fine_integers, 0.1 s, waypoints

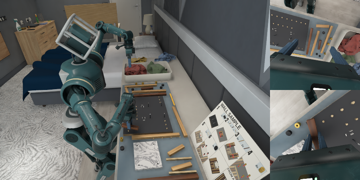R 314 -211 89, 0 0 -100, 35 94 0, 21. L 335 247 317, 0 0 -100, 0 100 0, 110. Base. Camera 352 -1030 858, 1 85 -53, 100 -4 -5
31378,-21085,8904,-5638,-30859,-24,2105,33548,24667,31731,-2,-31414,-5,11000,0,0,0

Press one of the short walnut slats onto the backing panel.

32446,-13073,8240,-2026,-31327,-135,0,33543,24673,31712,-2,-31414,8,11000,-13,3,0
